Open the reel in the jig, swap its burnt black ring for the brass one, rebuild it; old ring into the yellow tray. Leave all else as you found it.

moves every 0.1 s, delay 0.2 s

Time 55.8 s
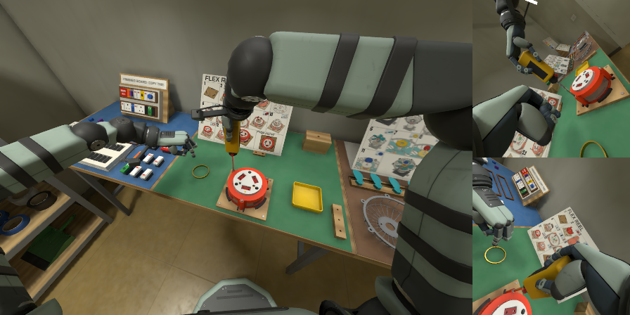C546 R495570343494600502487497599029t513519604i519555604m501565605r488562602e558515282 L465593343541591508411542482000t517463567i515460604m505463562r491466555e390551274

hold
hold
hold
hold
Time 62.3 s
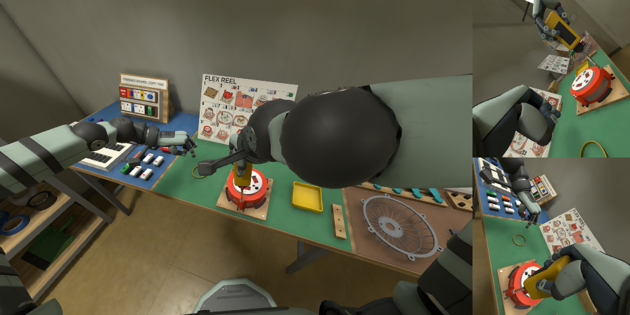C546 R501570312493600501481497598029t511518604i519555604m502565605r489562602e572511270 L465593343541591508411542482000t517463567i515460604m505463562r491466555e390551274

hold
hold
Rt507545475i498479491m502482495r500493499
hold
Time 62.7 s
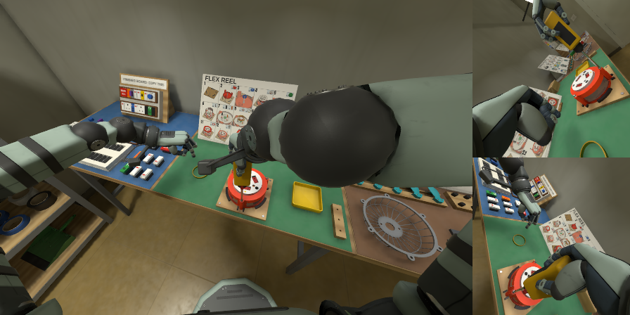C546 R501570312493600501481497598029t512518604i519555604m502565605r489562602e572511270 L465593343541591508411542482000t517463567i515460604m505463562r491466555e390551275

hold
Ri493487494m503480494r501492498
R502507499
Ri493485493m503481495
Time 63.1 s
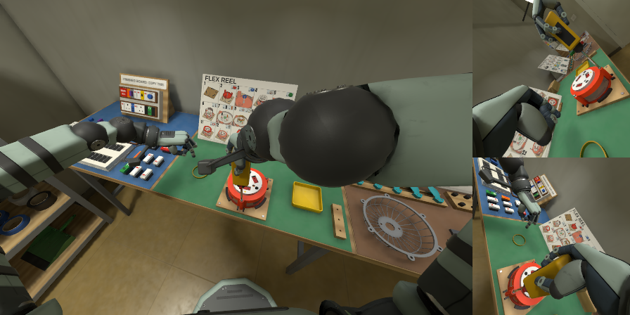C546 R501570312493600501481497598024t517521603i525549603m501566605r489562602e572511270 L465593343541591508411542482000t517463567i515460604m505463562r491466555e390551274

Rt503541476i496482491r502492499
hold
Rt504540477m504478494
hold
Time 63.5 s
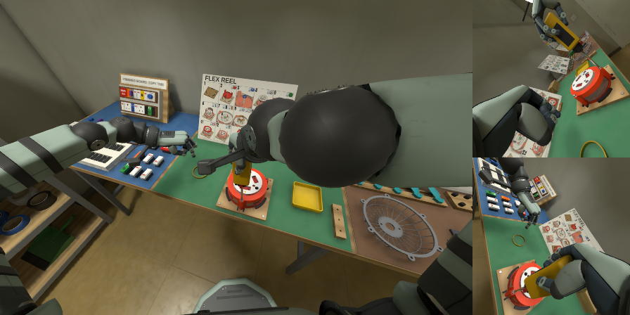C546 R501570312493600502481497598025t515522603i521552603m500568605r487563602e572510269 L465593343541591508411542482000t517463567i515460604m505463562r491466555e390551274

hold
hold
hold
hold
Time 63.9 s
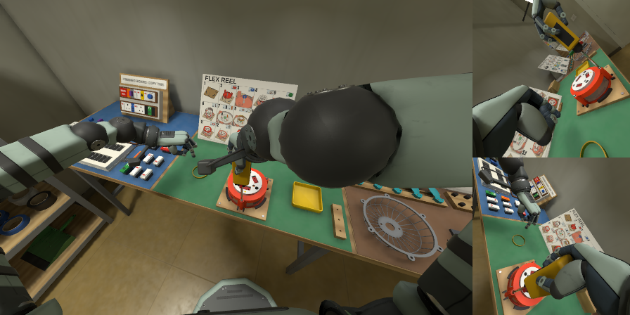C546 R501569312493600502481497598024t516522603i522551603m500568605r488563602e572510269 L465592343541591508411542482000t517463567i515460604m505463562r491466555e390551274

hold
R503508499
R503507499
R502505499
